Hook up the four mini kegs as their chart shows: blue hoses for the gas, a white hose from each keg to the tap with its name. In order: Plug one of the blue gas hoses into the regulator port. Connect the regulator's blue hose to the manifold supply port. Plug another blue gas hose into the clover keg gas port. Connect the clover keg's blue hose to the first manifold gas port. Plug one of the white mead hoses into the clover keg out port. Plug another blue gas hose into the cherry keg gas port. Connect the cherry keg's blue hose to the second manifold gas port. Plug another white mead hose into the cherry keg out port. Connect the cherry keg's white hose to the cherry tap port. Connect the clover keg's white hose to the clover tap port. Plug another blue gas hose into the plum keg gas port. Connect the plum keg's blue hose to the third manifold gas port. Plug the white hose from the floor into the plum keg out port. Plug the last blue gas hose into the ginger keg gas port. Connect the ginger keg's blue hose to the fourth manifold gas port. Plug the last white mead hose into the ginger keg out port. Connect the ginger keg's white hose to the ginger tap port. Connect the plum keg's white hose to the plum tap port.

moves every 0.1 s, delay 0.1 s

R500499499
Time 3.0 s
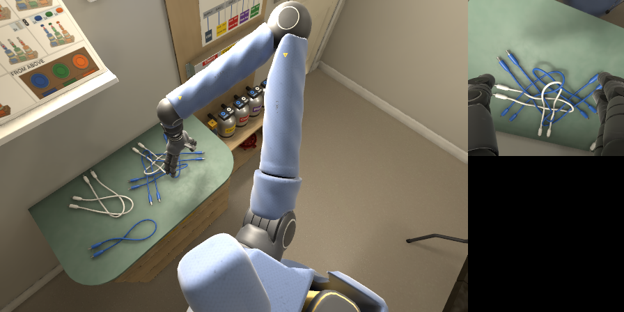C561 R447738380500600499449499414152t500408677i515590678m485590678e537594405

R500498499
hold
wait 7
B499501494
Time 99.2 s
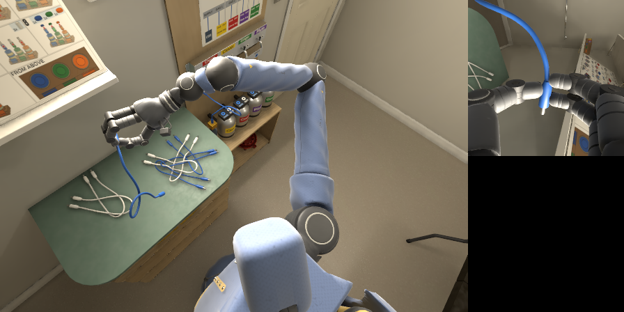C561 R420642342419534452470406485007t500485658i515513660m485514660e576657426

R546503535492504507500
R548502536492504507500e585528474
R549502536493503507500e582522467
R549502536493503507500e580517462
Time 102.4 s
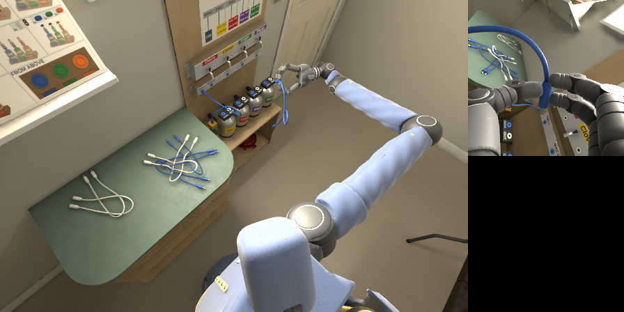C561 R559704470404508474477426563007t500485658i515513660m485514660e671664372

R513529516497503488500e495496506
R514529516497503489500e493497509
R514529516498503489500e491496512
R513530515498503488500e489497514
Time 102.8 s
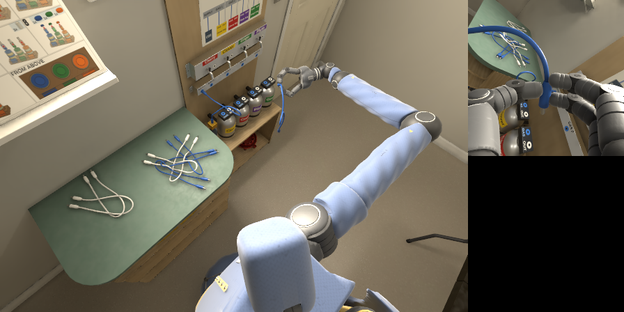C561 R564718478405522477469432566007t500485658i515513660m485514660e669662375

R511525513498503489500e489499513
R510522511498503490500
R510521511498503491500
R510520511498503491500e488503516
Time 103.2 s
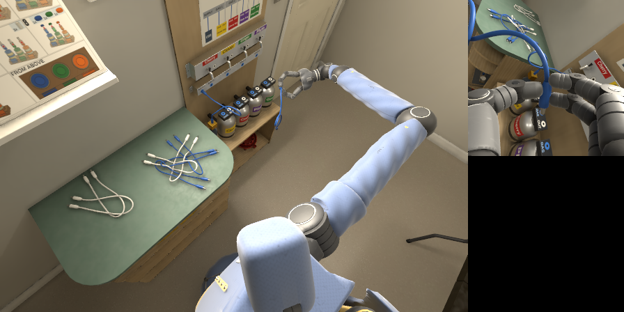C561 R568728484408533480463439570007t500485658i515513660m485514660e665660379

R509520510499503492500
R506517507499503493500
R505516505499503493500
R505513505499503494500e491508510
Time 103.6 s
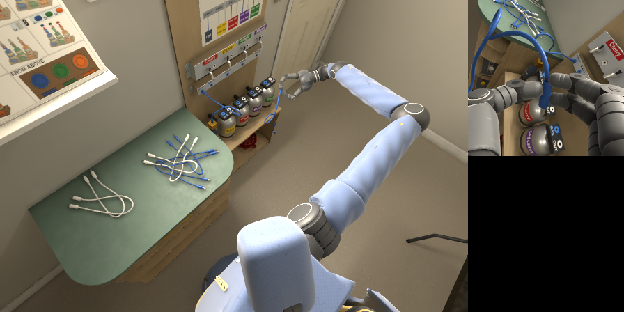C561 R571736488410540483460443572007t500485658i515513660m485514660e663661382

R506513506499503495500t500516491i500487493m500485493e492512511
R505514505499503495500t500513493i500489494m500488494e492510510
R505514505499502494500e489507512
R504515504499502494500t500512493e490507512
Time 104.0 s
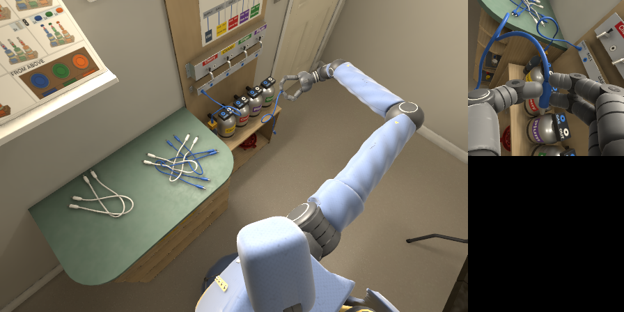C561 R574744493413547486459447575007t500484658i515513660m485515660e659664386

R503517504499503493500e490506511
R502517504499504493500t500513493
R501518502499504494500
R501517502499503494500
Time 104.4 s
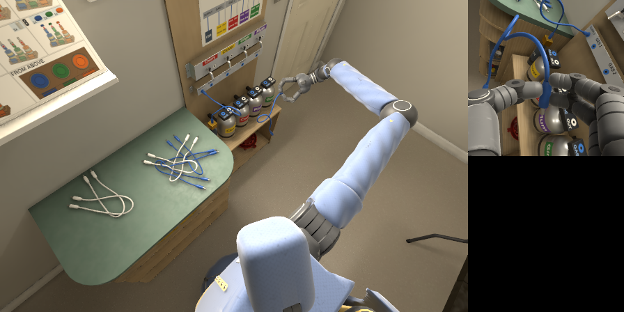C561 R575752496417554489458452577007t500484658i515513660m485514660e656665389

R501518503499504494500t500515491i500487493m500486493
R497525504498507494500t500513492i500489494m500488494
R492532505497511496500
R487525503497511500500t500515491i500487493m500486493e505543497
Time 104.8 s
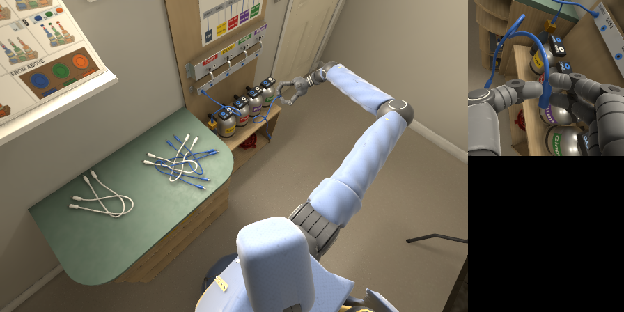C561 R573763499420560494462458583007t500484658i515513660m485514660e655669391

R489513499497509504500t500517490i500486492m500485492e507556493
R491503495498507506500t500517489m500484491e508554490
R494503492498508506500t500515491i500488493m500486493
R493503493498508507500t500512493i500489494m500488494
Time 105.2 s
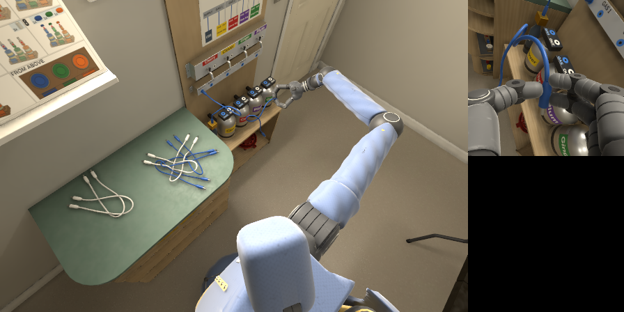C561 R569768500417556501474459588006t500485658i515513660m485514660e658690387

R488502494498508509500t500515491i500488493m500486493e508536485
R475500494497510514500i500487493e508542480
R467505491495513519500e509557470
R459505490494514523500t500516490i500486492m500485492e504568467
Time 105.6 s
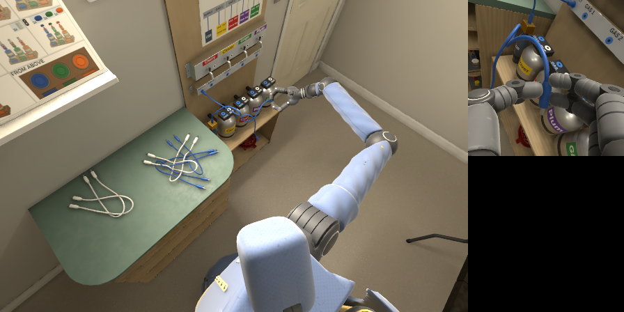C561 R561771498409541511494462592007t500485658i515513660m485514661e663709378

R452506489493514526500t500517489m500484491e497573467
R448505490493512526500e486577471
R447506492493510524500e474577478
R447505495492506519500e467565490
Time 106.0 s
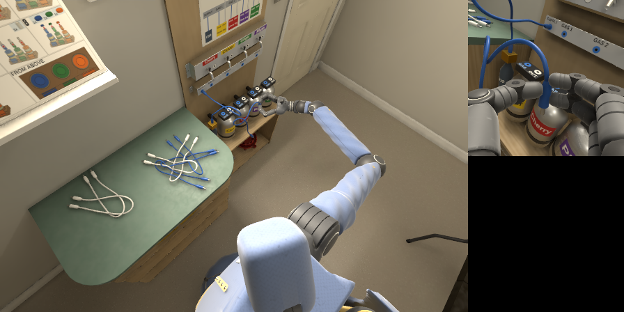C561 R542774494404512523520476595006t500485658i515513660m485514660e659738366

R448506497492501513500e464548503
R450505500493498508500e466531513
R453506501493497506500e467521518
R456505501494496504500
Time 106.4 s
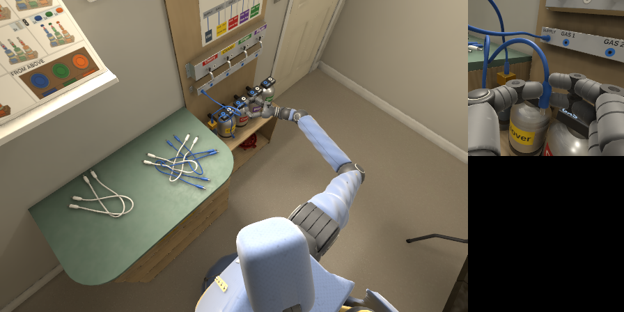C561 R524777494403502522522489597006t500485658i515513660m485514660e649751367

R459504501496496502500
R462501501499496501500
R465500500501496500500
R469499498502496500500
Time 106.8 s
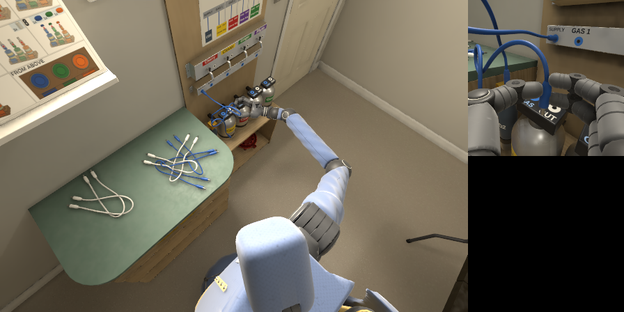C561 R505779494401500515515493599006t500485658i515513660m485514660e635755376

R472499497502496500500
R477499497502497500500
R481498496502498499500
R485498496501498499500
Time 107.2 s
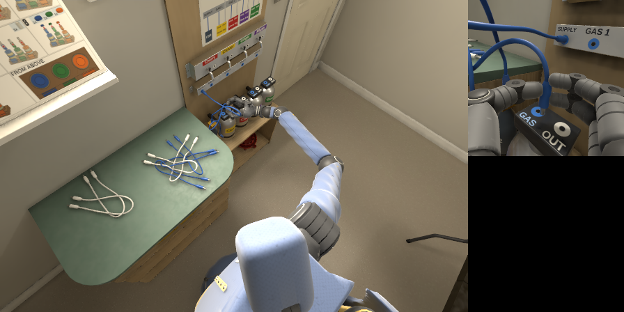C561 R495779493401499511511491599006t500485658i515513660m485514660e629756380

R487498496
R490498497
R494499497
R497497498
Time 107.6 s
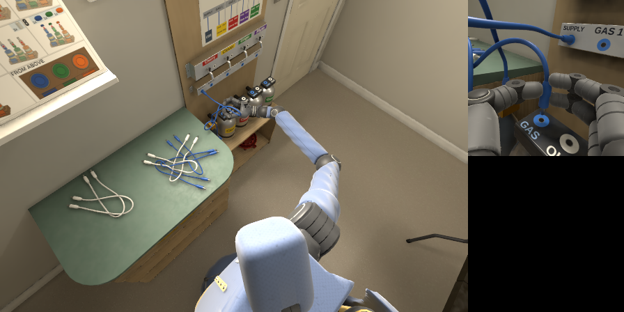C561 R491780492400499510510490599006t500485658i515513660m485514660e627757381

hold
hold
hold
hold
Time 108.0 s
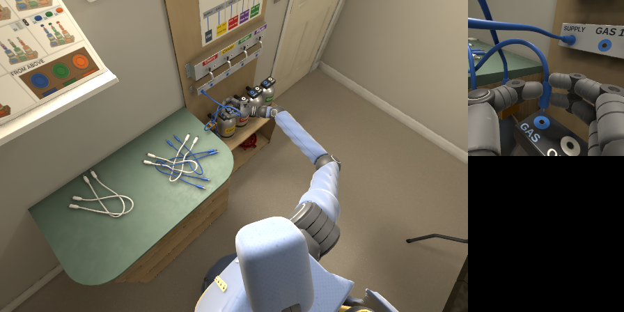C561 R490779492400499510510490599006t500485658i515513660m485514660e626757381

hold
R501497499
hold
hold
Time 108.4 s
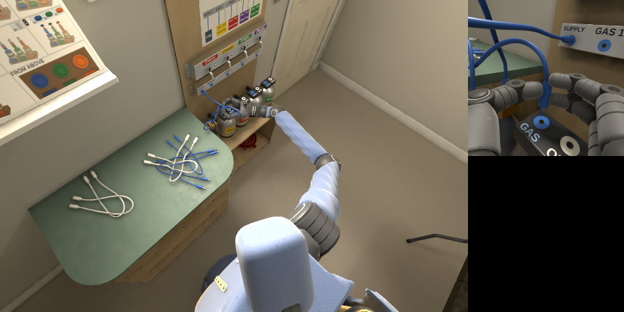C561 R491779492400499510510490599006t500485658i515513660m485514660e627757381

R500498499
hold
hold
hold
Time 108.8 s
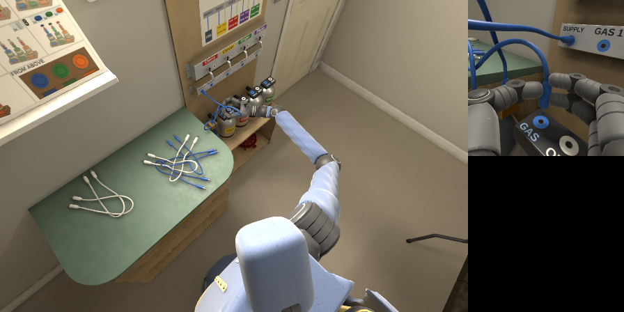C561 R491779492400499510510490599006t500485658i515513660m485514660e627757382

hold
hold
hold
hold
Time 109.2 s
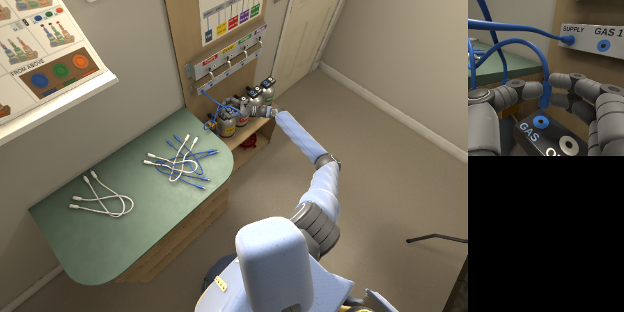C561 R491779492400499510510490599006t500485658i515513660m485514660e627757382

hold
hold
hold
hold
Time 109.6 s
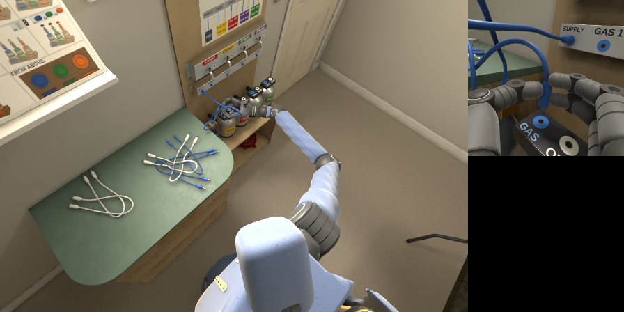C561 R491779492400499510510490599006t500485658i515513660m485514660e627757382

hold
hold
hold
hold
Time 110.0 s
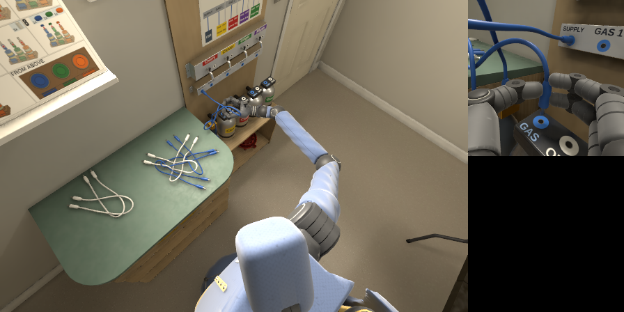C561 R491779492400499510510490599006t500485658i515513660m485514660e627757382

hold
hold
hold
hold
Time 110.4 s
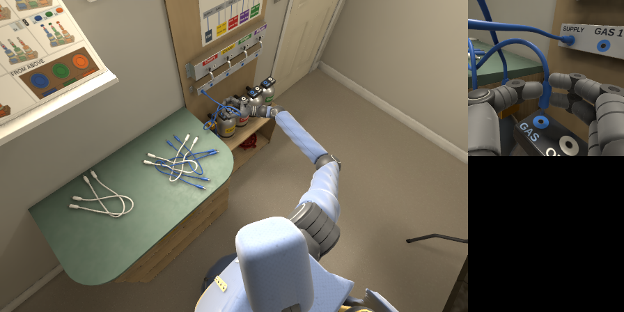C561 R491779492400499510510490599006t500485658i515513660m485514660e627757382

hold
hold
hold
hold
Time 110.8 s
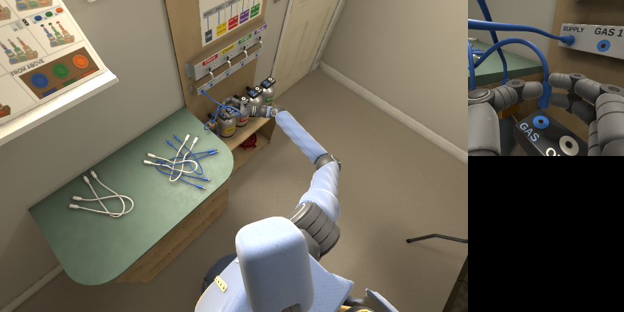C561 R491779492400499510510490599006t500485658i515513660m485514660e627757382

hold
hold
hold
hold
